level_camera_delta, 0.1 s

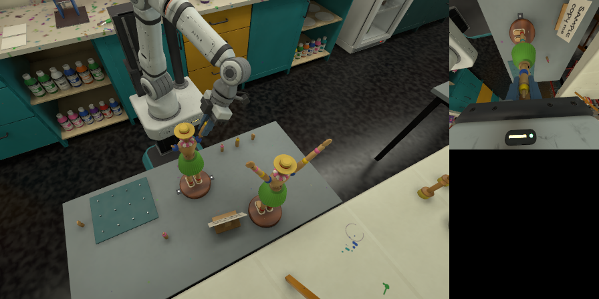R -65 585 491, -44 87 -21, 43 0 -90, 18. Base. Camera 1662, 1 82 57, 100 -1 0

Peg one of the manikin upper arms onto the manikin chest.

R496506499500500500483 B500500500
